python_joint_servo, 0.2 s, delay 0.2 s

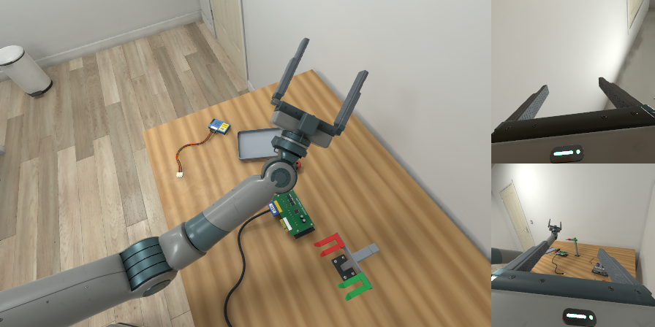R joints 33 12 2 137 -103 83 9, 522 -49 417, 38 92 -7, 88 -38 -28, 128. L joints 41 31 28 59 59 28 -97, 664 897 405, 32 79 52, -91 10 41, 128. Torso joints 733. Camera 592 432 748, -16 50 -85, 98 18 -8
right.servo_j([0.577, 0.207, 0.028, 2.385, -1.804, 1.448, 0.163])
right.gripper.move(0.128)
left.servo_j([0.718, 0.548, 0.496, 1.023, 1.021, 0.482, -1.685])
left.gripper.move(0.128)
torso.move(0.733)

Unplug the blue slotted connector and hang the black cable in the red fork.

left.servo_j([0.570, 0.755, 0.249, 0.947, 0.861, 0.432, -1.667])
